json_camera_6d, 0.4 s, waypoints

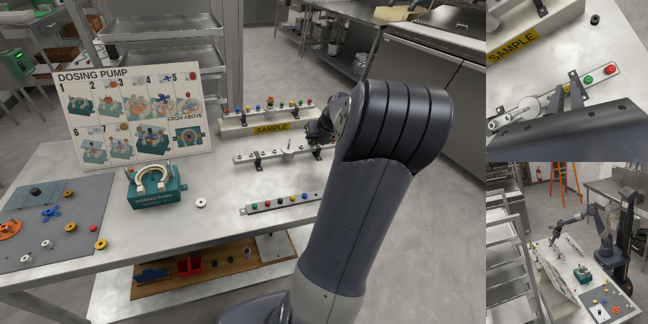R 255 -76 774, -3 29 96, 100 -4 5, 14. Base. Camera 543, 0 -73 -69
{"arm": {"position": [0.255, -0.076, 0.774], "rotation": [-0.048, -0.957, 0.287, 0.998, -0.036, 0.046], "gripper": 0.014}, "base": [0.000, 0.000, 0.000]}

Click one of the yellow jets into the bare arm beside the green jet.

{"arm": {"position": [0.255, -0.077, 0.773], "rotation": [-0.048, -0.953, 0.300, 0.998, -0.036, 0.046], "gripper": 0.028}, "base": [0.000, 0.000, 0.000]}
